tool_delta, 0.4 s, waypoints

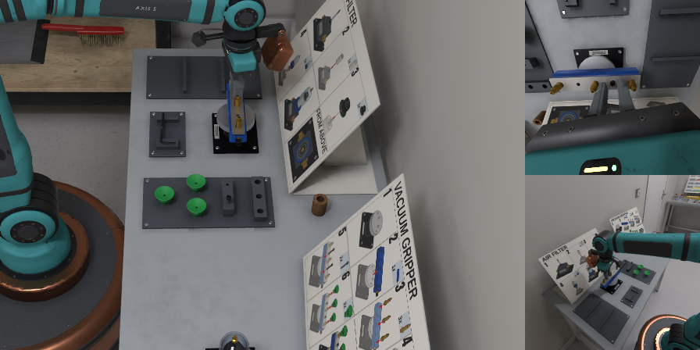R 30 1258 1393, 0 100 0, -25 -1 97, 18. Camera 1370, 5 74 67, 100 -7 0

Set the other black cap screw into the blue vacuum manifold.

R514452473500500504503
